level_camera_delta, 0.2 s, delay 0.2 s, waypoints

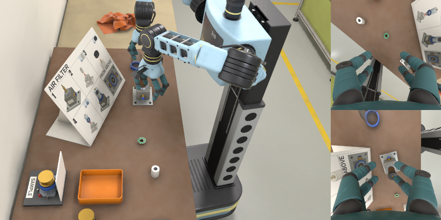R -27 919 1211, 0 100 1, 98 1 -17, 38, tips 18 -28 131, 19 26 131, -19 26 131, -19 -26 131. L 15 832 905, 0 100 0, -76 0 65, 60, tips 19 38 131, 19 -38 131, -19 -38 131, -19 38 131. Base. Camera 1109, 6 72 70, 100 -8 0

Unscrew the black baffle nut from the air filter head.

R515535440498600500490t500503500i500496500m500496500r500505500 L500500500500500500501t500500500i500500501m500500501r500500501 B500500500
